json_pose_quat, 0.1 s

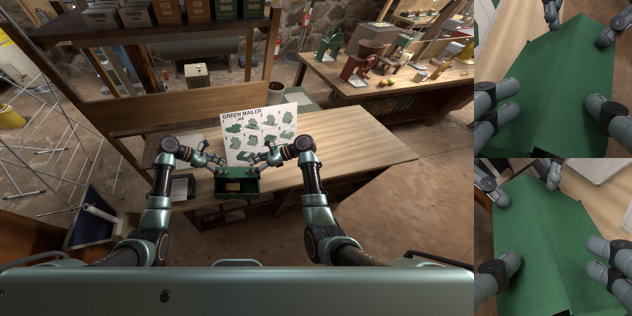R 510 -59 1045, -1 82 -57, 90 -25 -36, 55, tips 0 -37 145, 12 36 147, -12 36 147. L 508 60 1044, 2 -82 -58, -89 -27 36, 56, tips 0 37 145, 12 -36 146, -12 -37 147. Base. Head 0 53. Camera 128 0 1618, 60 0 -80, 0 -100 0
{"right": {"position": [0.510, -0.059, 1.045], "rotation": [0.394, -0.751, -0.471, -0.243], "gripper": 0.055, "thumb": [0.000, -0.037, 0.145], "index": [0.012, 0.036, 0.147], "middle": [-0.012, 0.036, 0.147]}, "left": {"position": [0.508, 0.060, 1.044], "rotation": [0.387, 0.759, -0.462, 0.247], "gripper": 0.056, "thumb": [0.000, 0.037, 0.145], "index": [0.012, -0.036, 0.146], "middle": [-0.012, -0.037, 0.147]}, "base": [0.000, 0.000, 0.000], "head": [0.000, 0.926]}

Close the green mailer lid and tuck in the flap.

{"right": {"position": [0.511, -0.059, 1.045], "gripper": 0.056}, "left": {"thumb": [0.000, 0.038, 0.145], "index": [0.012, -0.035, 0.147]}}
